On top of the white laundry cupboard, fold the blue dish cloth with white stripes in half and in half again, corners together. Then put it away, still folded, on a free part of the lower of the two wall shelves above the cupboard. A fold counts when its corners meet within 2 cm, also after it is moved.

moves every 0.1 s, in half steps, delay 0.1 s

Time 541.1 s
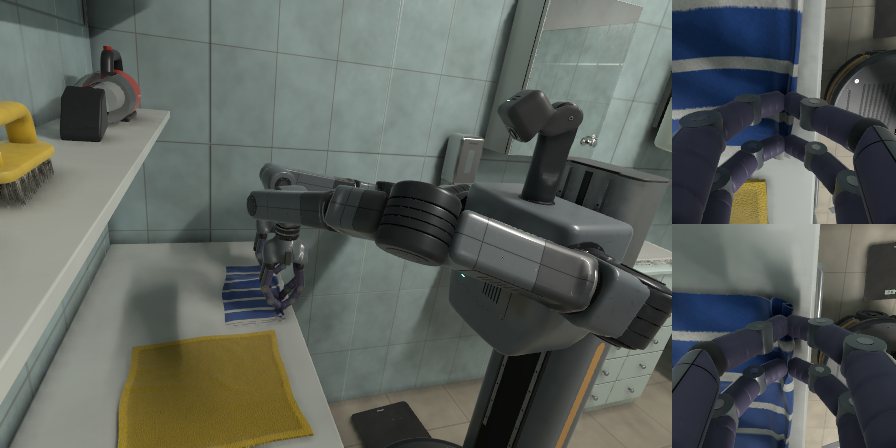C520 R465634521497600500594503533000t522497676i522509677m478511677r478494676e555586578 L479633474497600499596503526000t522507675i522492675m478493675r478508675e537542388

hold
Lm500497500
hold
L500504500
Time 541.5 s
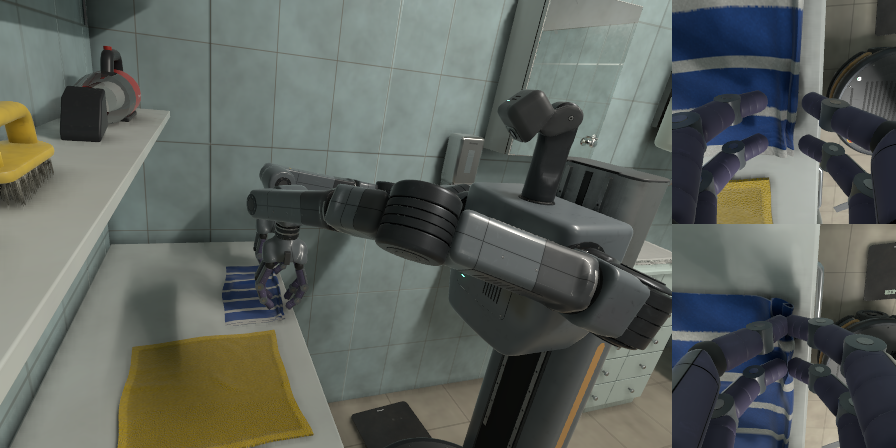C520 R465634521497600500594503533000t522497676i522509677m478511677r478494676e555586578 L478633474496600499597504524029t522524676i522476676m478476676r478524676e537541388

L500508500
L500512500
L500514500
L501514498
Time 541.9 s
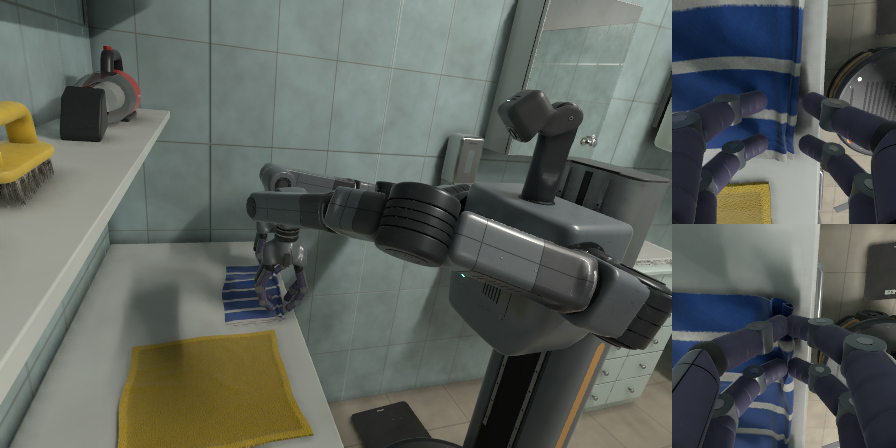C520 R465634521497600500594503533000t522497676i522509677m478511677r478494676e555586578 L478635474496600499597504524030t522525676i522475676m478476676r478524676e537542388

L501512498
L500506500
hold
R500500500
Lt500500501
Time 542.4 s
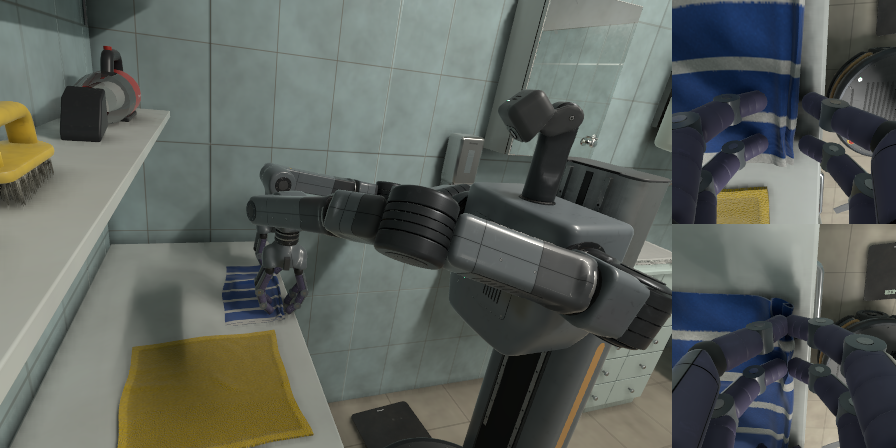C520 R465634521497600500594503533000t522497676i522509677m478511677r478494676e555586578 L478637474496600499597504524030t522524675i522475676m478476676r478524676e536543388

Li500502500m500502500r500499501
L497504500t500496500i500505500m500505500r500496500
L493504499t500495500i500505500r500495500
L490504497t500495500i500505500m500505500r500495500
L491504498t500495500i500505500m500505500r500495500
L493504496t500495500i500505500m500505500r500495500
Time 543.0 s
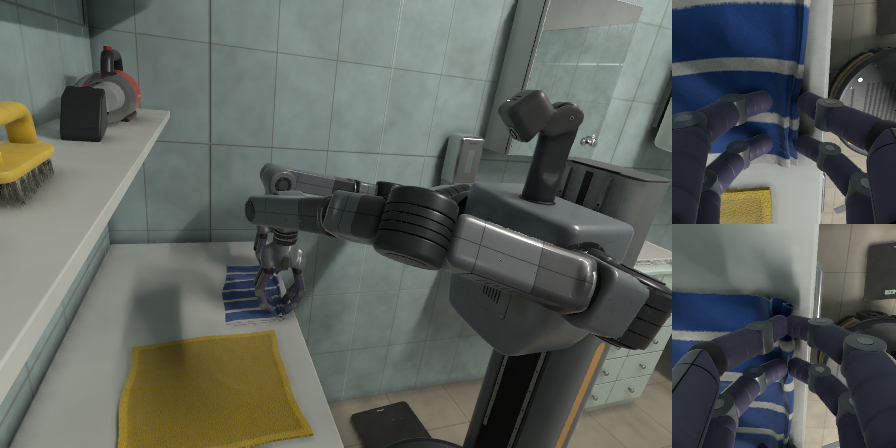C520 R465634522497600500594503533000t522497676i522509677m478511677r478494676e555586578 L477637474497600499597504524020t522520676i522481676m478481676r478520676e536544389

L493504496t500495500i500505500m500505500r500495500
L493504496t500495500i500505500m500505500r500495500
L493504499t500495500i500505500m500505500r500495500
L494502498t500495500i500505500m500505500r500495500
